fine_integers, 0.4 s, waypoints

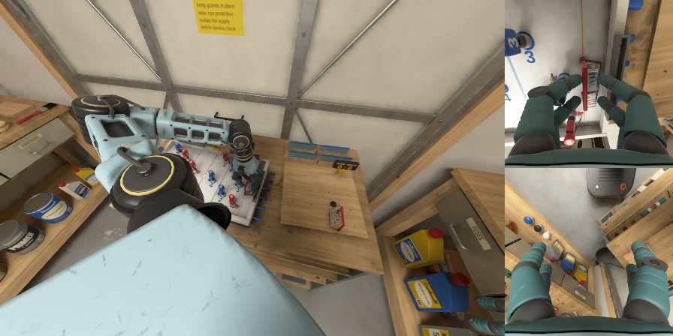R 358 -202 289, 0 0 -100, 0 100 0, 112, tips 19 -66 131, 19 66 131, -19 66 131, -19 -66 131. L 310 370 78, 6 -8 -99, 58 -81 10, 21, tips 19 20 131, 19 -16 130, -19 -20 131, -19 21 131. Base. Head 53 50. Camera 99 62 601, 38 52 -77, 80 -60 0
35806,-20191,28926,9,-31404,-21,11170,1857,-6585,13116,1857,6569,13121,-1857,6569,13121,-1857,-6569,13121,30974,36970,7789,29002,9375,570,2057,1858,2043,13076,1857,-1635,13038,-1857,-1953,13092,-1857,2107,13102,0,0,0,9323,8717

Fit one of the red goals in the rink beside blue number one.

35793,-20153,28936,8,-31416,-26,11170,1857,-6583,13116,1857,6567,13122,-1857,6567,13122,-1857,-6567,13122,33065,33437,10402,29002,9409,406,2672,1858,2027,13068,1857,-2250,13141,-1857,-2016,13089,-1857,2065,13090,15,-24,-2,9294,8724
